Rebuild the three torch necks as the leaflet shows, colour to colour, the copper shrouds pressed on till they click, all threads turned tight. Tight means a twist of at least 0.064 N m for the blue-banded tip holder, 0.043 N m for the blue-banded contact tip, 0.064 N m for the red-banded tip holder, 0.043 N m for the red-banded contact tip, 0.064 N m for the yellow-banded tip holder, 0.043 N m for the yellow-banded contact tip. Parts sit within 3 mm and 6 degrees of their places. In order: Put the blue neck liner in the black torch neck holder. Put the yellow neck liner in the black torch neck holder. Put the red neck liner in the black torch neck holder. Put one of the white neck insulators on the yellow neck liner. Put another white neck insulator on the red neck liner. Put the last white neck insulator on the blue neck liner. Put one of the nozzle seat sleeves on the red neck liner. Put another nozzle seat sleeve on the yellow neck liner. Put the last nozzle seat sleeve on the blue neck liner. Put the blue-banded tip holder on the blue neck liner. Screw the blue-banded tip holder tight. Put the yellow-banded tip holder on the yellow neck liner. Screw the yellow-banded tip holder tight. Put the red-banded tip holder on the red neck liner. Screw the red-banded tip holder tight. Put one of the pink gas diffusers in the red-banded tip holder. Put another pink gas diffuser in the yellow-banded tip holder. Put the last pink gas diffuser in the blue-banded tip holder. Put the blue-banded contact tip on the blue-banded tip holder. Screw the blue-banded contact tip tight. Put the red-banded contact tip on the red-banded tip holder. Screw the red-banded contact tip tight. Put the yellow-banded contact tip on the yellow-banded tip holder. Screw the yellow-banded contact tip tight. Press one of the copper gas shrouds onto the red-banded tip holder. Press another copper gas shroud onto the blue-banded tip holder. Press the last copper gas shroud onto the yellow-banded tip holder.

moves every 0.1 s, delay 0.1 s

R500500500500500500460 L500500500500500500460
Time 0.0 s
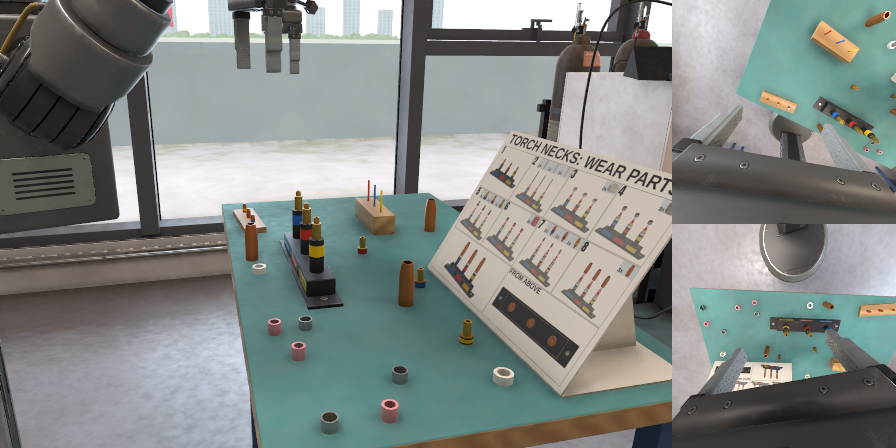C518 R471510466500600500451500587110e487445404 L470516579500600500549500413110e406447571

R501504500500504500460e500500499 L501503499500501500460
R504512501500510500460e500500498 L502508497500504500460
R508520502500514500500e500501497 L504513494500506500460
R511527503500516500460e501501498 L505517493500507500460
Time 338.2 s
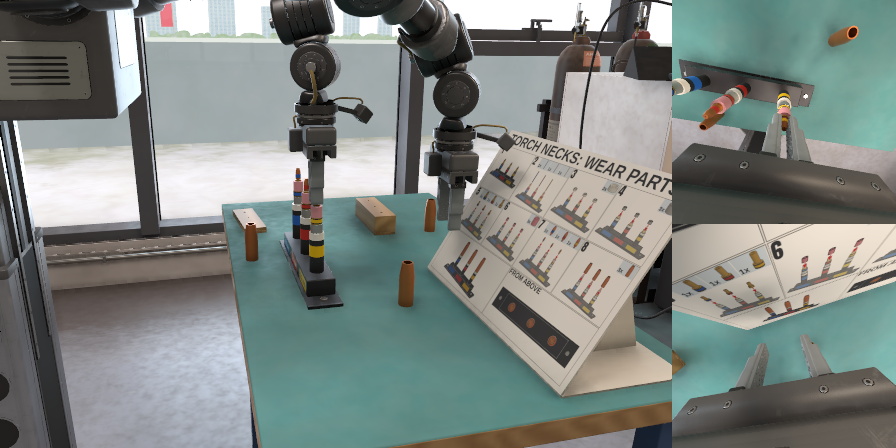C518 R549574477500600500515500401046e510476437 L493564474500600500520500402009e478458523

L500500501500499500510
hold
hold
hold
L500500500500488499500
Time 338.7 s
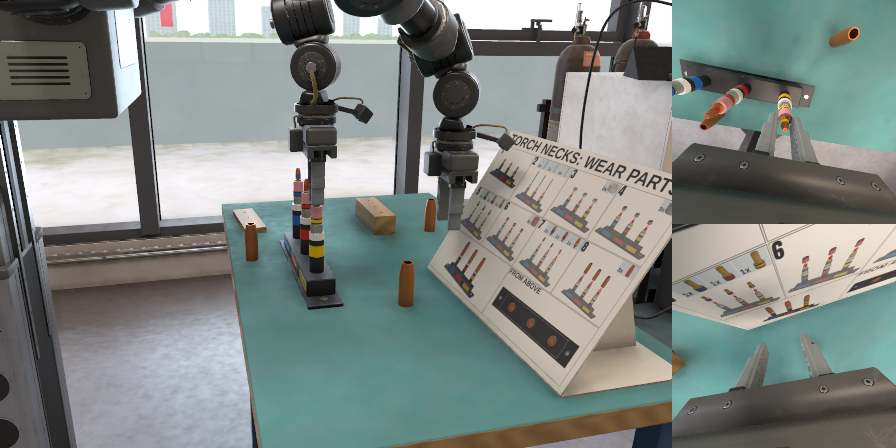C518 R549574477500600500515500401046e510476437 L493564475500600500521500402019e478458524

L500500500500466499500
L499500500500449500500
L500500500500441500500
L500500500500441500500
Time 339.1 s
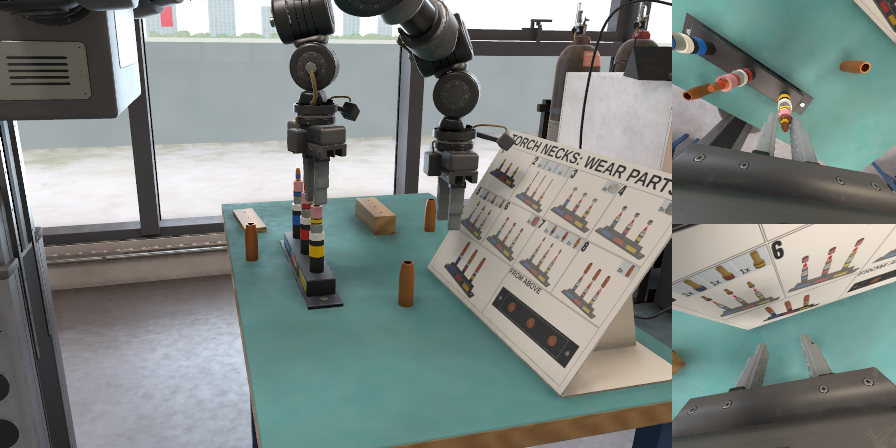C518 R549574477500600500515500401046e510476437 L493564475500600500571500430019e479463526

L500500500500440500500
L500499500500441500500
L500500500500440500500
L499500500500440500500
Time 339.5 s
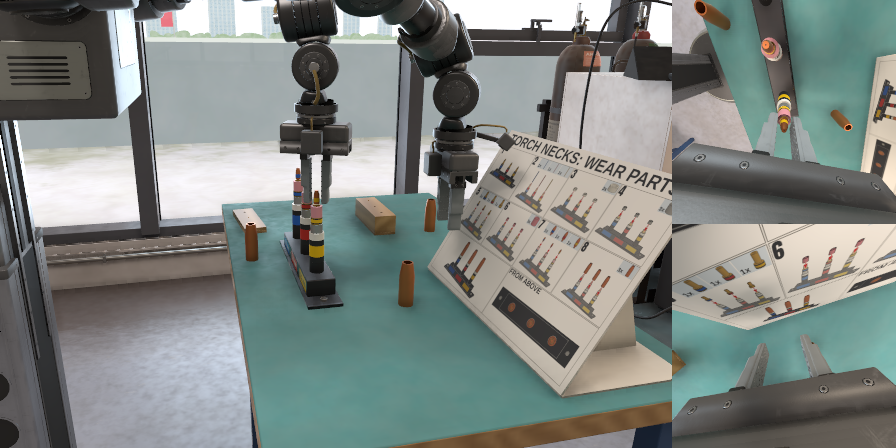C518 R549574477500600500515500401046e510476437 L493564475500600500600500504019e480469529

L499500500500440500500e501505503
L500500500500440499500e500501500
L500500500500441499500e499497497
L499500500500441500500
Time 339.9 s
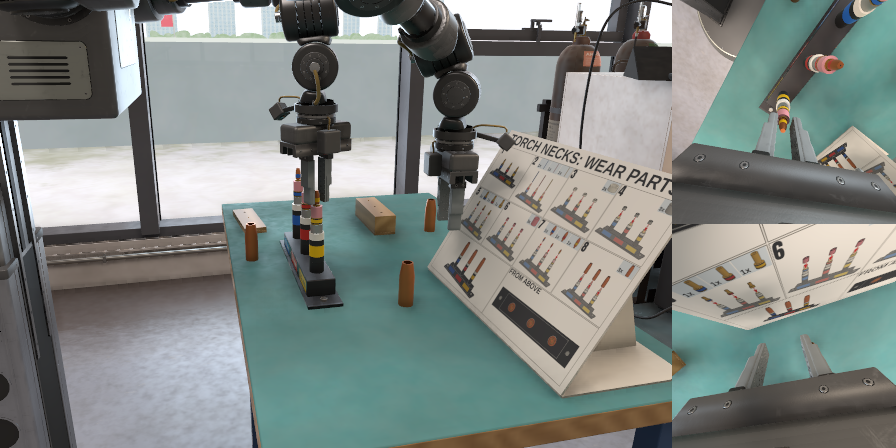C518 R549574477500600500515500401046e510476436 L493564475500600500565500576019e480471529

L500499500500441500500e500498500
L500499500500440500500e500500499
L500499500500440500500e500497499
L499500500500453500500
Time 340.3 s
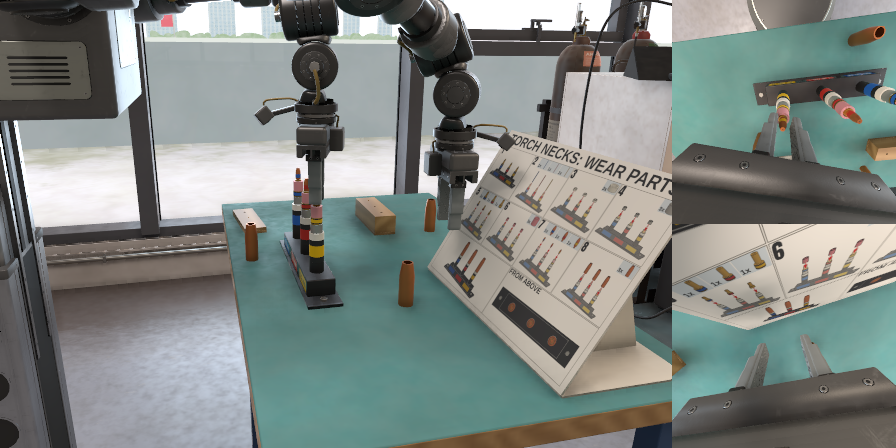C518 R549574477500600500515500401046e510476437 L493563475500600500490500600019e481471529

L500500500500474500500e500498501
hold
hold
hold
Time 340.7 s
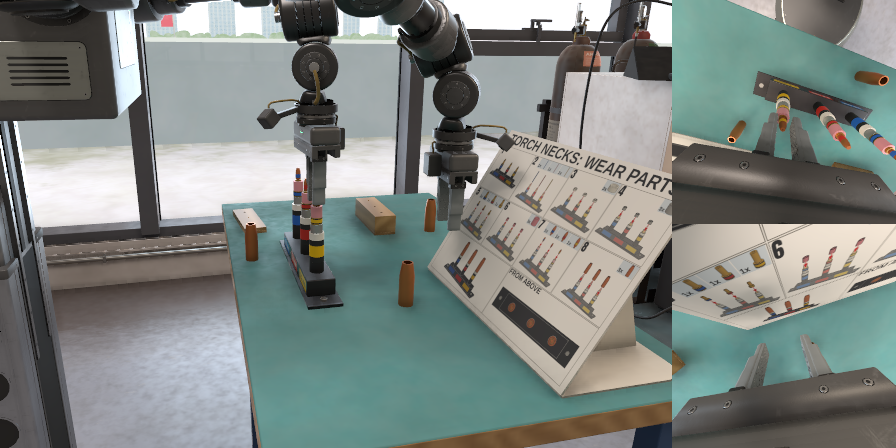C518 R549574477500600500515500401046e510476436 L493564475500600500468500595019e480471529

L499500500500500500488
hold
L500500500
hold
L500500502500504500500
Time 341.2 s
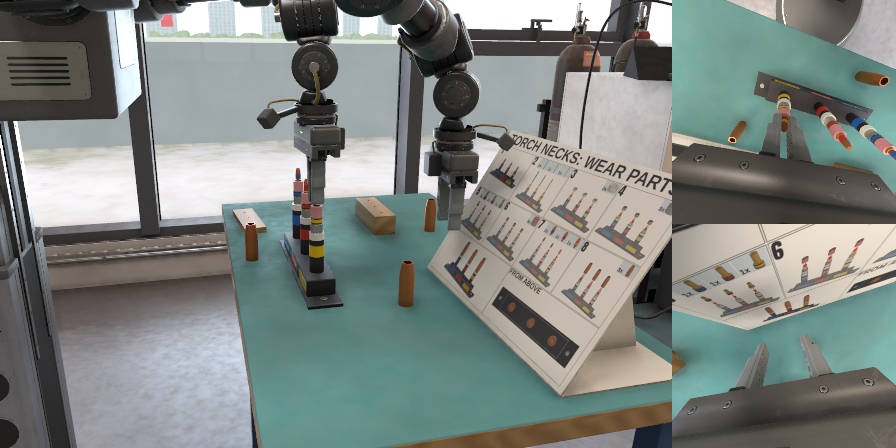C518 R549574477500600500515500401046e510476436 L493564474500600500468500595009e480471529

L500500501500523500500
L500500501501544500500
L500500501501557500500
L500500501500560500500
